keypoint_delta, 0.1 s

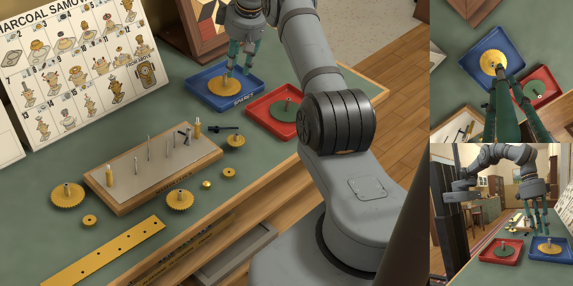R 108 932 1310, -5 98 19, 68 -10 72, 34. Base. Camera 1017, 4 67 74, 100 -5 0

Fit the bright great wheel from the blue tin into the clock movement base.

R483504508494497516496494513 B500500500
